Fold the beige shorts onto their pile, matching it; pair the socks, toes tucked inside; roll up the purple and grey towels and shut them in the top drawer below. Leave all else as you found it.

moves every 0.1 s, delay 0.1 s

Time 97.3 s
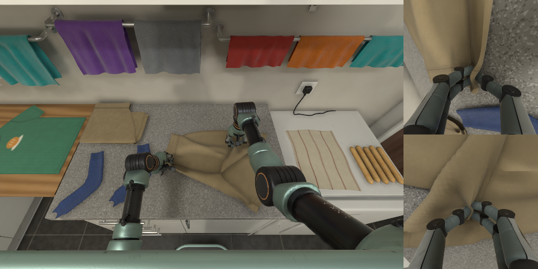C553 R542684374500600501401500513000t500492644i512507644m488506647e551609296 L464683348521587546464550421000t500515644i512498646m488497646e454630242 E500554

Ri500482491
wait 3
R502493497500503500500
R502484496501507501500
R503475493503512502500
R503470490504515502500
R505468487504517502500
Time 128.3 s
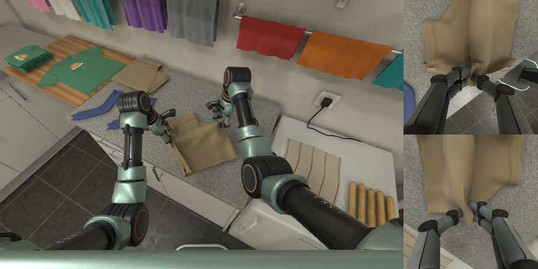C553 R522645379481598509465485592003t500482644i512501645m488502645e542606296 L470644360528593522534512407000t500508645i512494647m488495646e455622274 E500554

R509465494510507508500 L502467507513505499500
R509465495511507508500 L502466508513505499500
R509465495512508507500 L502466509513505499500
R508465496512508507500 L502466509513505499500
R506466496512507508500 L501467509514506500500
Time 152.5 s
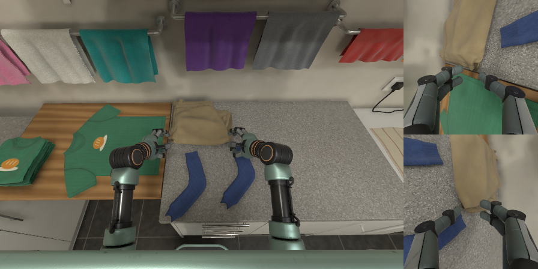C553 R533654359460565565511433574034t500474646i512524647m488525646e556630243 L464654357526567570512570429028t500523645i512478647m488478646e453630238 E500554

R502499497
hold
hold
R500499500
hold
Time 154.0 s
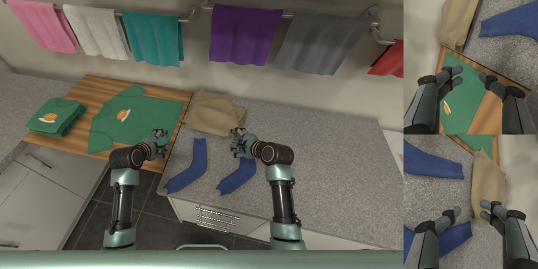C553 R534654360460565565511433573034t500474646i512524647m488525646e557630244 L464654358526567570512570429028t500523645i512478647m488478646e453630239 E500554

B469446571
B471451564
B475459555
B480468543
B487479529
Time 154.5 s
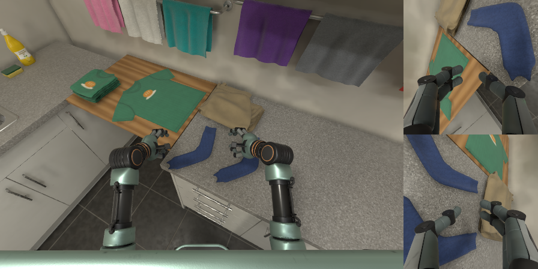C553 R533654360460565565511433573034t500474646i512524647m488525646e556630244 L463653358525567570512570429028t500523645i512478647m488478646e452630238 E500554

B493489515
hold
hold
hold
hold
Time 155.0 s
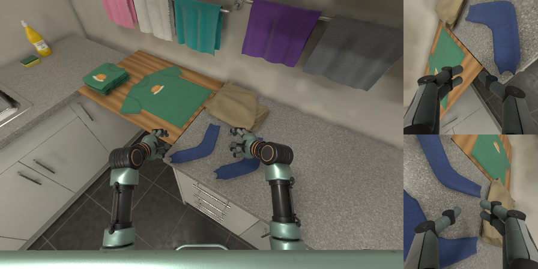C553 R534654359460565565511433574034t500474646i512524647m488525646e557630243 L464654357526567570512570429028t500523645i512478647m488478646e453630238 E500554

hold
hold
hold
hold
hold
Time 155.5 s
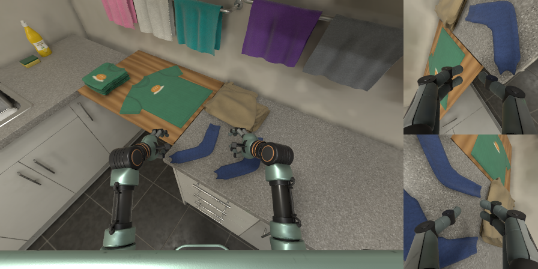C553 R534654359460565565511433574034t500474646i512524647m488525646e556630243 L464654357526567570512570429028t500523645i512478647m488478646e452630239 E500554

hold
R497497506496500500500t500497500i500503500m500503500 L502497498496501499500t500506500i500494500m500494500
R493495514492501501500 L505495496492502498500t500507500i500493500m500493500
R488492524487501501500i500503500m500503500 L507493497487503497500
R484492530484502501500 L508492497484504496500
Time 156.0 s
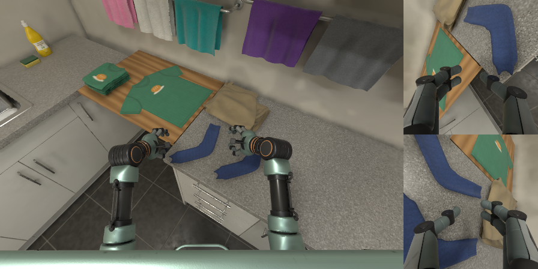C553 R532653363460569560512439578038t500471646i512527647m488527646e553629254 L465653357528571564512564424039t500529645i512473647m488473646e452630244 E500554

R483490533482502502500 L508491497482504495500m500499500
R483490533482502502500 L509491495481504495500
R485490531482501501500 L510491494482504496500
R485490530483501501500 L510491494482504496500
R485489530483502502500 L510491495483504495500
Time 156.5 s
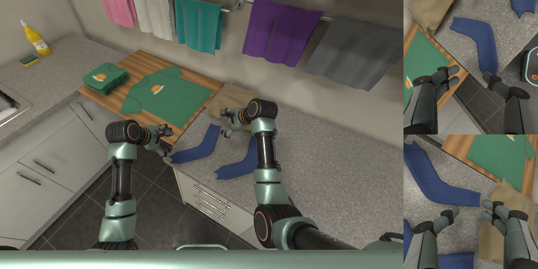C553 R523649381460585533515470594040t500471646i512528647m488528646e550617284 L471649353539586534510532406042t500530645i512471647m488471646e451628259 E500554

R485490530484502502500 L509491496483504495500
R488491525486501501500 L507493496486503496500
R492494517490501500500 L505494497490503498500
R496497507495501500500 L503497497495502499500
hold
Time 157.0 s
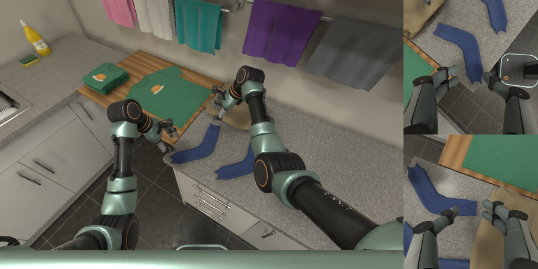C553 R517646391459590516518491598040t500471646i512528647m488528646e550600303 L474646351545588513506512401042t500530645i512471647m488471646e450624269 E500554

L500498497
L500498498500500500500
R500499499
hold
L500500500
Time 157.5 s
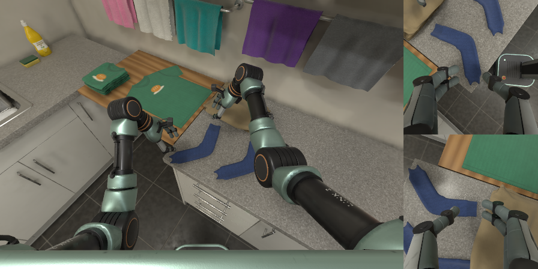C553 R517646392459590516518491598040t500471646i512528647m488528646e550600304 L474646351545588513506511401042t500530645i512471647m488471646e449624270 E500554

R500499499
R500499499
hold
hold
hold
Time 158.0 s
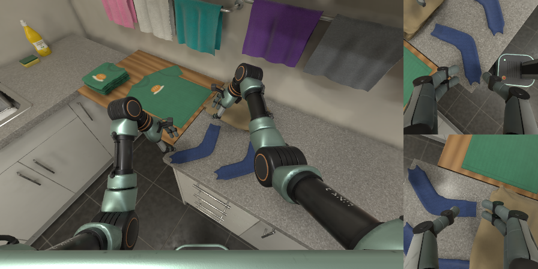C553 R517646392459590516518491598040t500471646i512528647m488528646e550600304 L474646351545588513506511401042t500530645i512471647m488471646e449624270 E500554

R501500499 L500501499
R501506499e501504503 L500506499e500506502
R500514499e501513503 L500514499e500515502
R500522498e501519502 L500521499e500521502
R500526499e501520502 L500526499e500522500
R500524499e501519502 L500524499e500521500
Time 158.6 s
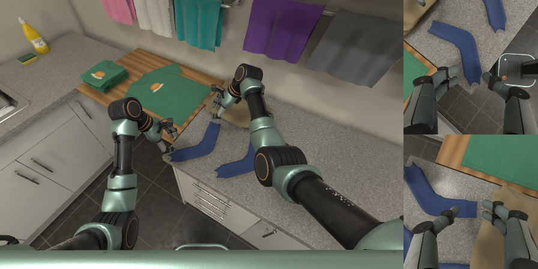C553 R517647392459590516518491598040t500471646i512528647m488528646e550601304 L474647352545588513506511401042t500530645i512471647m488471646e449626270 E500554

R500521498e501519502 L500521499e500521501
R500518498e501519502 L500518499e500520502
R500519498e501519502 L500519498e500520502
R500519498e501519502 L500520499e500521502
R500516499e501518503 L500516499e500520503
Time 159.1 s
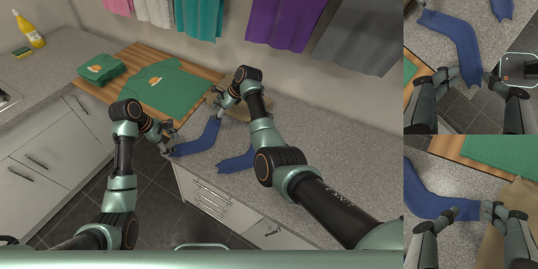C553 R517648392459590516518491598040t500471646i512528647m488528646e550601304 L474648351545588513506511401042t500530645i512471647m488471646e449626270 E500554

R500508499e501513503 L500508499e500514504
hold
L501499499
hold
hold
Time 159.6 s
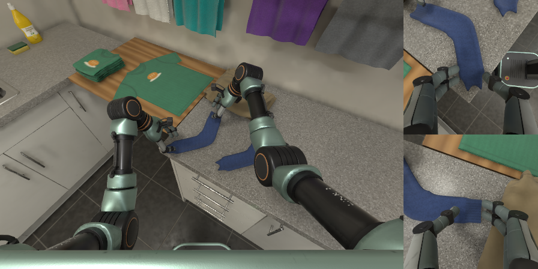C553 R517646392459590516518491598040t500471646i512528647m488528646e549600304 L474646352545588513506511401042t500530645i512471647m488471646e449624270 E500554

R501505498 L500505499
R501510498 L500510499
R501515498 L500515499
R500517498500500501500 L500517499500499500500
R500516497 L500516498
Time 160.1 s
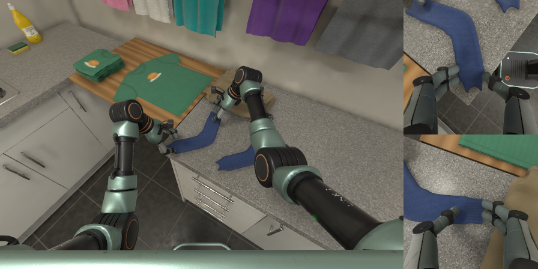C553 R517651392459590516518491598040t500471646i512528647m488528646e550600303 L474651352545588513506511401042t500530645i512471647m488471646e449625268 E500554

R501511498500500500500 L500511498
L500505499
R501502498
hold
hold
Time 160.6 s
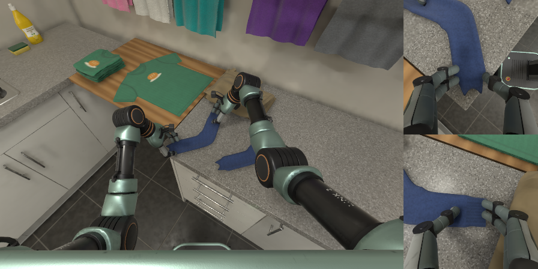C553 R517654392459590516518491598040t500471645i512528647m488528646e550601304 L474654352545588513507510401042t500530645i512471647m488471646e449626268 E500554

R500502498t500505500i500495500m500496500 Lt500496501i500505500m500505500
R500502497
R500502496t500505500i500495500m500496500 Li500505500m500505500
R500501496t500505500i500495500m500496500 Lt500494500i500505500m500505500
R500501496t500505500i500495500m500496500 Li500505500m500505500
R499501496t500505500i500495500m500496500 Lt500494500i500505500m500505500
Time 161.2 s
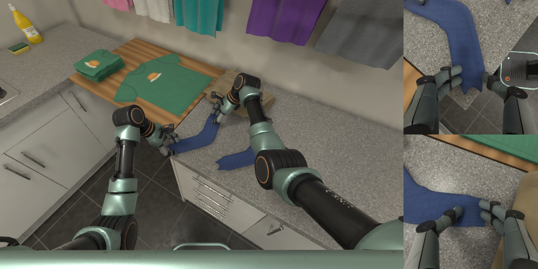C553 R517654391459590516518491598028t500478645i512521647m488525646e550602303 L474654352545588512507510401032t500526646i512478647m488477646e449625269 E500554

R499501496t500505500i500495500m500496501 L500501500t500494500i500505500m500505500
R499501495t500505500i500495500 Lt500494500i500505500m500505500
R499501495t500505500i500495500m500496500 Lt500494500i500505500m500505500
R499501495t500505500i500495500m500495500 Lt500494500i500505500m500505500
R499501495t500505500i500495500m500495500 Lt500494500i500505500m500505500
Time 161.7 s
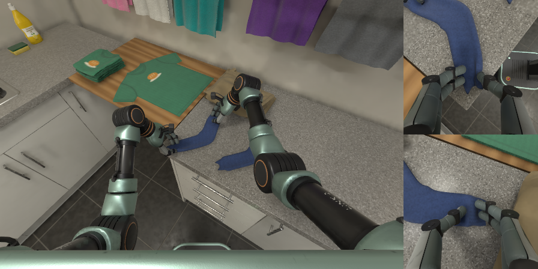C553 R516654390459590516518491598015t500485645i512514647m488521647e549603301 L474654352545588513507511401018t500518646i512485647m488482647e449625268 E500554

R499501495t500505500i500495500m500495500 Lt500494500i500506500m500506500
R499501494t500505500i500495500m500495500 Lt500494500i500506500
Rt500505500i500495500m500495500 Lt500494499i500506499m500507499
R499501495t500505500i500494500m500495500 Lt500494500i500506500m500507499
R499501495t500505500i500494500m500495500 L501501498t500494500i500505500m500507499
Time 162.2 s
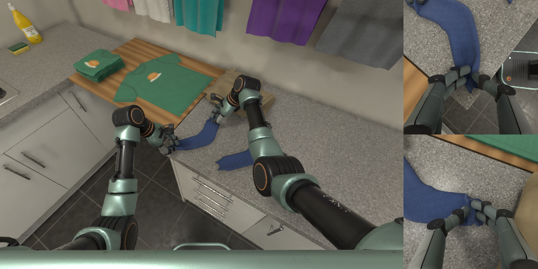C553 R516654388459590516518491598002t500492646i512507647m488515647e549605300 L474654352545588514507512401003t500509646i512493647m488485647e449626268 E500554

Rt500506500i500494500m500495500 Lt500495500i500505500m500507499
Ri500494499m500495500 Lt500494499i500505499m500507499
Rt500503499i500496498m500495500 Li500504499m500507499
Rm500495500 Lt500496499m500507499
Rm500495500 Lm500507499
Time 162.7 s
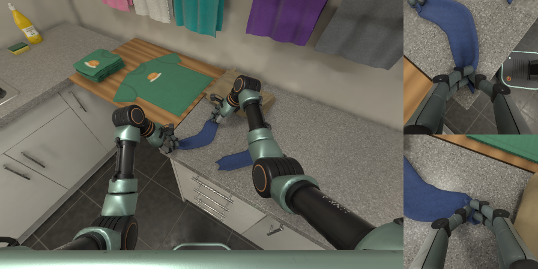C553 R516654388459590516518491598000t500494647i512507648m488509647e549605299 L474654352545588514507512401000t500504646i512496647m488490648e449625268 E500554

Rm500495500 Lm500507499
Rt500505498i500495498m500499500 Lm500508499
R500501498t500517491i500486493m500490495 L501501498m500508499
R501495497t500527483i500477488m500482490 L501496497m500509498
R501488497t500533477i500472484m500477487 L502489496t500486493i500512495m500513494
R502479496t500532478 L503479496t500475484i500520489m500521488
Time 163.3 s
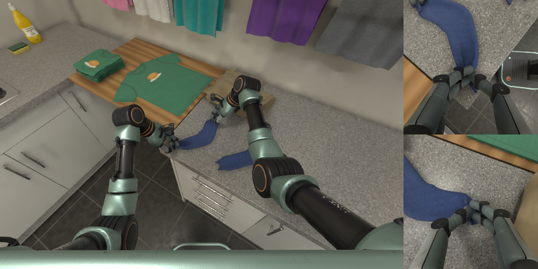C553 R516652387459590515518492598000t500496646i512505647m488507646e549605299 L474652351545588513507511401000t500504646i512497647m488494648e449625268 E500554

R503473494 L504473495t500474484i500520489
R505472493 L504472494t500482490i500515492m500514492
R505472493 L505472493502500498500t500489494i500513494m500505498
R506473493 L506473492504499496500t500486491i500515492m500507496
R506473492 L506473491505498494500t500483489i500518491m500510495
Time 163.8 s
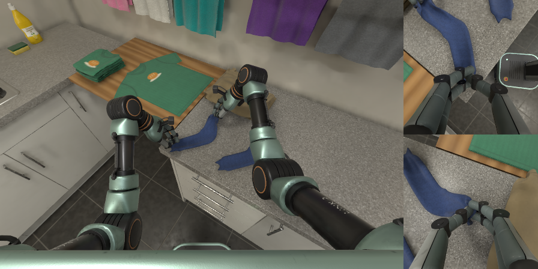C553 R518640385459590516518491598000t500496646i512504647m488507646e549606298 L476640349547587515508513401000t500498643i512499647m488502644e452625269 E500554

R507473491 L506474490505498494500t500507502i500497500m500494503
R507475491 L506477490505499494500i500497500
R506481492 L506481492504499494500
R505487494 L504487495502499496500t500505502m500494502
R503493497 L502493497t500505501
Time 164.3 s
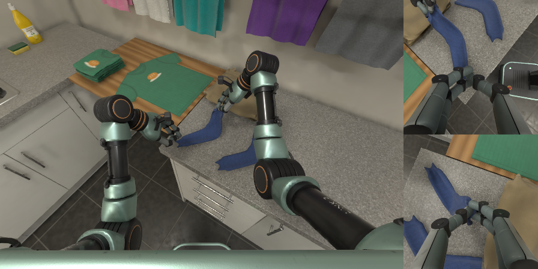C553 R522628381459590516518491598000t500496646i512504647m488507646e550606299 L480628345555580524512520403000t500500644i512496647m488502644e451626266 E500554

L501497499500500499500
hold
L500500499
Lm500493503
Lt500505501
Lm500492503
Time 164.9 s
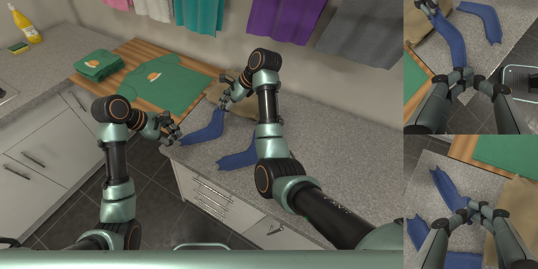C553 R522627381459590515518492598000t500496646i512504647m488507646e550606299 L480627345555580524513520403000t500501642i512497646m488502644e451626266 E500554

L500500499
Lt500505501
Li500499500
Lt500505501m500491503
Lm500490504
R500497499 L501497499t500506501i500498501
R500492499e500492501 L501492499e500493502
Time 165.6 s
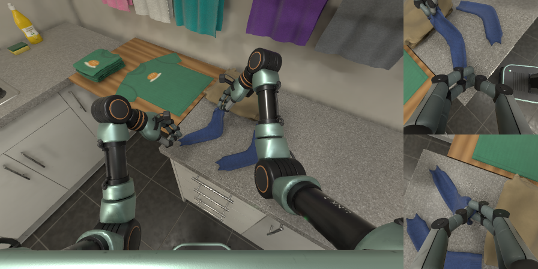C553 R522627381459590515518492598000t500496646i512504647m488507646e550606299 L480627345555580524513520403000t500502641i512498645m488503643e451626266 E500554

R500485499e500484501 L500485499m500489504e500485501
R500478498e500478501 L500479499e499479501
R500474498e500476502 L500474499i500498501e500477503
R500472498e500476503 L500473499i500498501m500489505e500477504
R500475499e500476502 L500476499e500478503
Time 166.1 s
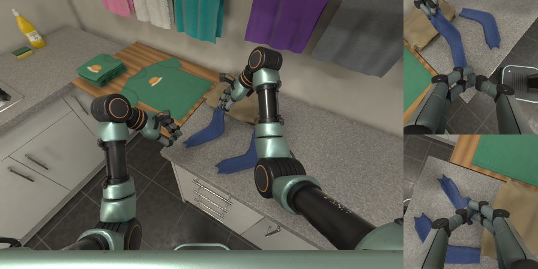C553 R522625381459590515518492598000t500496646i512504647m488507646e550605299 L480626345555580524513520403000t500503640i512497646m488503642e451626267 E500554

R500477499e500477502 L500477499e500478502
R500478499e501477502 L500477499e500478502
R500477499e501477502 L500477499e500478501
R500477499e501477501 L500478498e499478501
R500479498e501478501 L500479498e499479500
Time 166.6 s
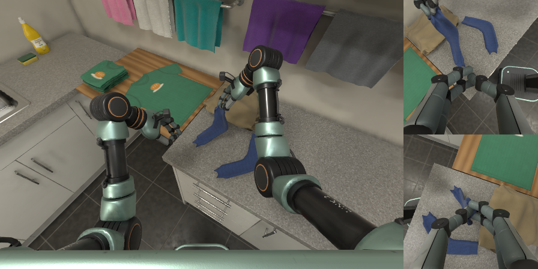C553 R522625381459590515518492598000t500496646i512504647m488507646e550605299 L480625345555580524513520403000t500503640i512496646m488503642e451625267 E500554

R500479498e501478501 L500479499i500499500e500479501
R500479499e501478501 L500479499e500479501
R500478499e501477502 L500478499e500478502
R500480499e501478501 L500480499e500479500
R500485498e501481499 L500486499e499481498
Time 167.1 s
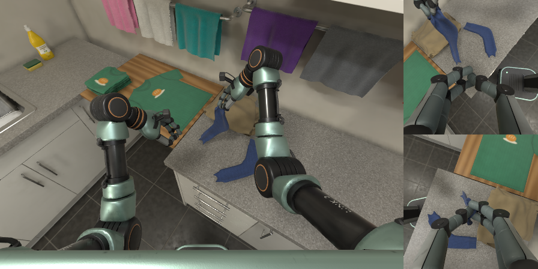C553 R522625381459590515518492598000t500496646i512504647m488507646e550605299 L480626345555580524513520403000t500502640i512496646m488503642e451626267 E500554

L500493498
hold
hold
Li500501500
Li500501500
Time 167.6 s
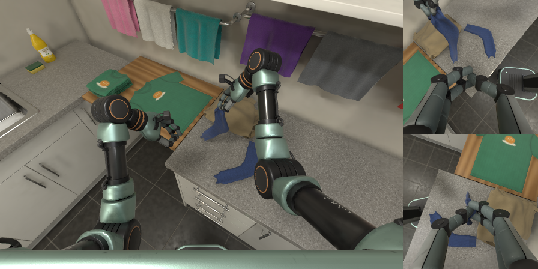C553 R522627381459590515518492598000t500496646i512504647m488507646e550606298 L480627345555580524513520403000t500502640i512496646m488503642e451626266 E500554

hold
hold
hold
hold
hold
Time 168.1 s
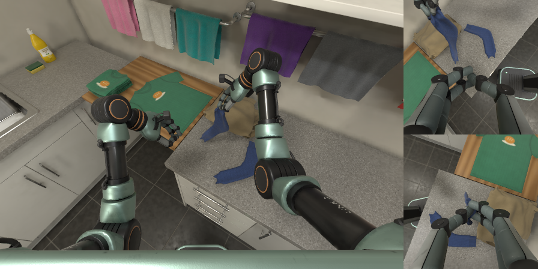C553 R522627381459590515518492598000t500496646i512504647m488507646e550606299 L480627345555580524513520403000t500503640i512496646m488503642e451626266 E500554

hold
hold
hold
hold
hold
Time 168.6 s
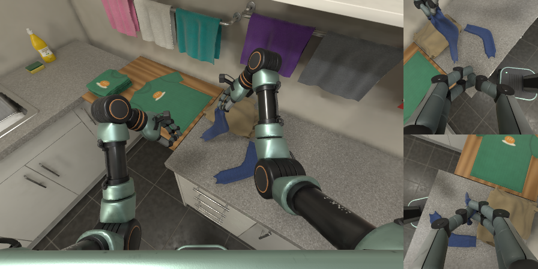C553 R522627381459590515518492598000t500496646i512504647m488507646e550606298 L480627345555580524513520403000t500503640i512496646m488503642e451626266 E500554

hold
hold
hold
hold
hold
hold
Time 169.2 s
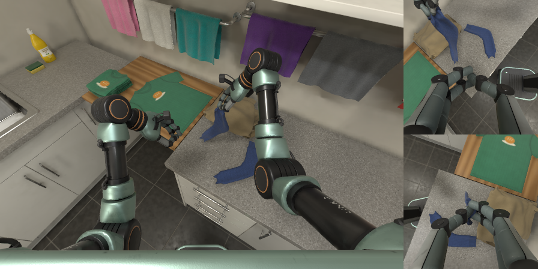C553 R522627381459590515518492598000t500496646i512504647m488507646e550606298 L480627345555580524513520403000t500503640i512496646m488503642e451626266 E500554

hold
hold
hold
hold
hold
B500501499
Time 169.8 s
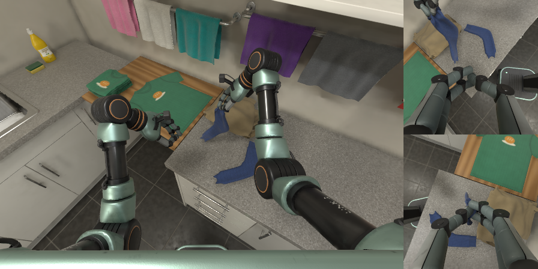C553 R522627381459590515518492598000t500496646i512504647m488507646e550606298 L480627345555580524513520403000t500503640i512496646m488503642e451626266 E500554

R501499499500499500500 B500502498
B501503498
B501504497
R500499498 Li500501499 B501505497
R501499498500499500500 B501506496
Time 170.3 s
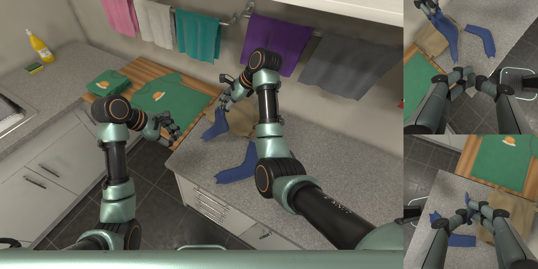C553 R522627381459590515517492598000t500496646i512504647m488507646e550606299 L480627345555580524513520403000t500503640i512496646m488503642e451626266 E500554

B502506495
R501498498500499500500 Li500501500 B502507494
R502499498500499500500 B502508494
R502499498500499500500 B501509494
R501499497500498500500 B502509494
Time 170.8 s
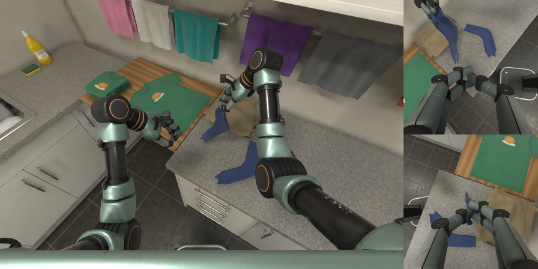C553 R523627380458590514515492598000t500496646i512504647m488507646e551606299 L480627345555580524513520403000t500503640i512496646m488503642e450626266 E500554

R501498497 B502510493
R502499498500498500500 B502510492
R502499498 B502511491
R502499498500498500500 B503512491
R502499498 B503513491
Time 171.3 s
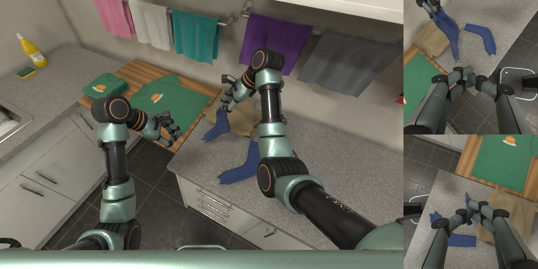C553 R524627380458590513512492599000t500496646i512504647m488507646e552606299 L480627345555580524513520403000t500503640i512497646m488503642e450626266 E500554

R502499498500498500500 B503513491
R502499497500498500500 B503513490
R503499497500498500500 B503514489
R503499497500498500500 B503515489
R503499497500498500500 B503515489
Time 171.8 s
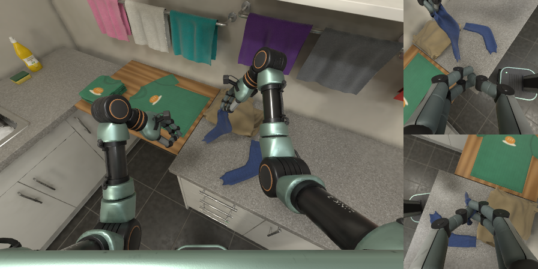C553 R525627379457590511509492599000t500496646i512504647m488507646e553606299 L480627345555580524513520403000t500503640i512497646m488503642e450626266 E500554

R503498498500497500500 B504516488
R502499498500497500500 B504516488
R503499498500498500500 B504517488
R503499498500498500500 B503516488
R504498497501497500500 B503517487
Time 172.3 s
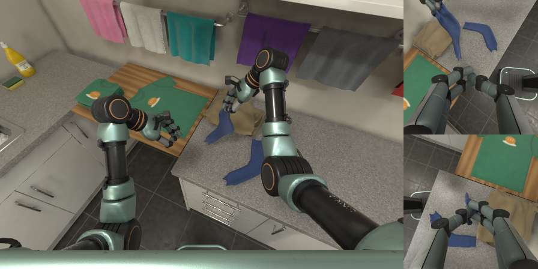C553 R527627378457590509505492600000t500496646i512504647m488507646e555605300 L480627345555580524513520403000t500503640i512497646m488503642e450626266 E500554

R503499497501497500500 B504517487
R503499497500498500500 B504517487
R503499498500498500500 B504517487
R504499498500497500500 L500500500 B504518487
R503499498500497500500 B504518487
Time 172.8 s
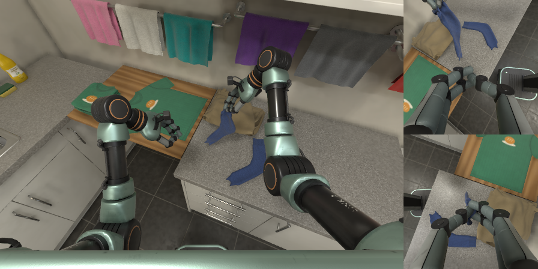C553 R529627378456590507499492600000t500496646i512504647m488507646e557605300 L480627345555580524513520403000t500503640i512497646m488503642e451626266 E500554

R503499498500497500500 B504518487
R503499497500497500500 B504518487
R504499497500497500500 B504518487
R503499498500498500500 B504517487
R503499498500498500500 B504517487
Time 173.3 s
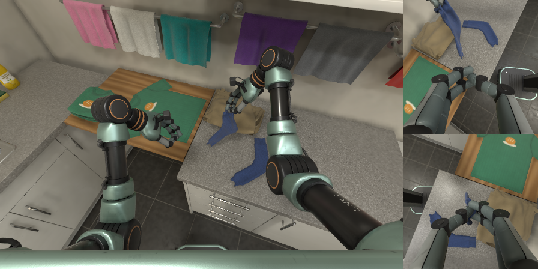C553 R530627377456590505494492600000t500496646i512504647m488507646e558605301 L480627345555580524513520403000t500503640i512497646m488503642e451626266 E500554

R504499498500497500500 B504518486
R504499498 B504517487
R503499498500498500500 B504517487
R503499498500497500500 B504517488
R504499498500497500500 B503517488
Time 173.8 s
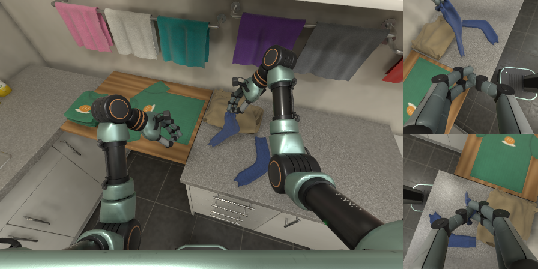C553 R532627377456590503490492599000t500496646i512504647m488507646e559604301 L480627345555580524513520403000t500503640i512497646m488503642e450626266 E500554

R503499498500498500500 B503516488
R503498497500498500500 B503515488
R503498498500498500500 B504515489
R504499499500498500500 B503515489
R503500499500498500500 Li500502499 B503514489
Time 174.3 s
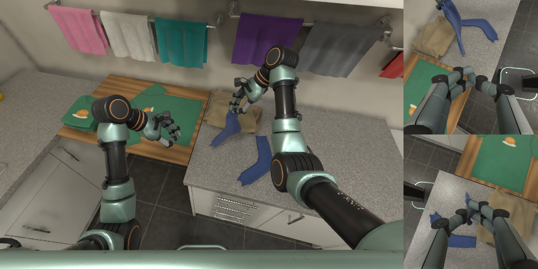C553 R534627377456590501486492599000t500496646i512504647m488507646e560604302 L480627345555580524513520403000t500503640i512497646m488503642e450626267 E500554

R502499498500498500500 B503514490
R502498497501498500500 B503513490
R503499498501498500500 B503513490
R503499498500498500500 B503512491
R503499499500498500500 B503512492
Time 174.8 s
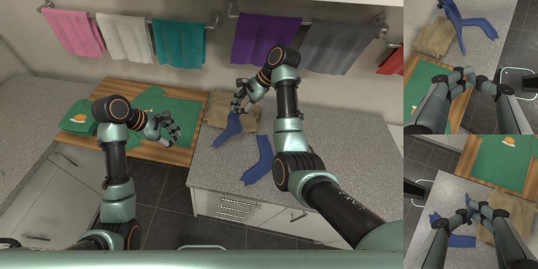C553 R535627376456590500482491598000t500496646i512504647m488507646e562604302 L480627345555580524513520403000t500503640i512497646m488503642e451626266 E500554

R502499499500498500500 B502511492
B502510492
R502498498500499500500 B502509493
R502498498500499500500 B502509494
R502499498500499500500 B502508494
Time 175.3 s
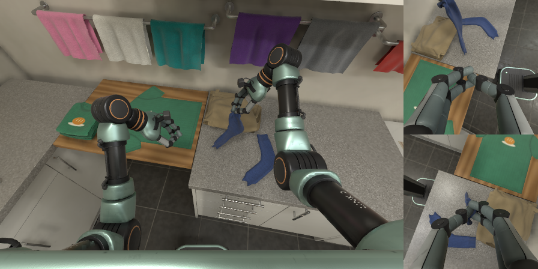C553 R536626376456590499480492598000t500496646i512504647m488507646e562603303 L480627345555580524513520403000t500503640i512497646m488503642e451626266 E500554

R501500498500499500500 B501507494
R501500499500499500500 B501506495
R502499499500499500500 B501506496
R502498498 B501505497
R501499498500499500500 B501504497
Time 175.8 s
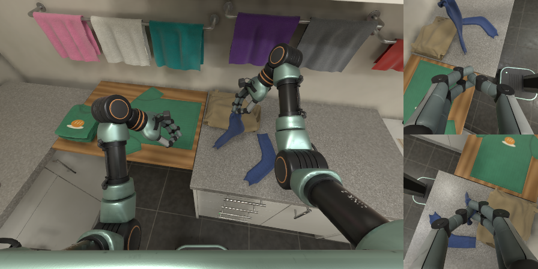C553 R537627376456590498478492597000t500496646i512504647m488507646e563603303 L480627345555580524513520403000t500503640i512497646m488503642e451626266 E500554

B501503498
B501502498
R501499499 B500502499
hold
hold
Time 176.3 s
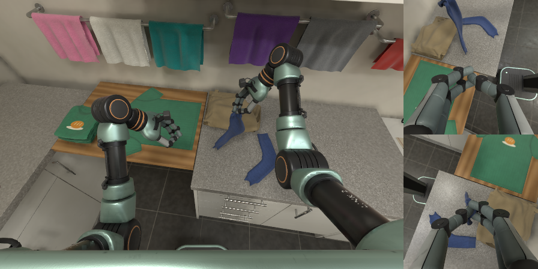C553 R537627376456590497477492597000t500496646i512504647m488507646e563603303 L480627345555580524513520403000t500503640i512497646m488503642e451626266 E500554

Li500501500
hold
hold
Li500501499
hold
hold
